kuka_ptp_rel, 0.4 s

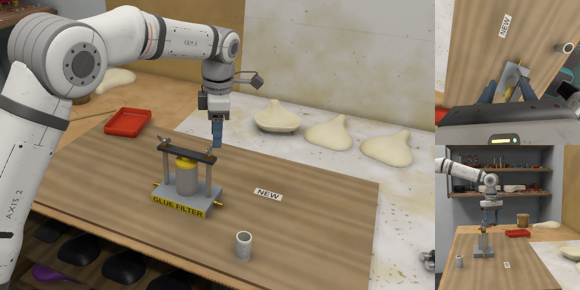R joints 13 32 75 0 73 -129, 652 -139 194, 0 0 -100, -90 -44 0, 51. Torso joints 348. Base. Camera -65 -424 657, 79 31 -54, 38 -92 3

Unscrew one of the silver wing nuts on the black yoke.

PTP_REL {A1 -1.56, A2 -4.56, A3 7.35, A4 0.01, A5 -2.78, A6 1.56}
GRIP(51.0)
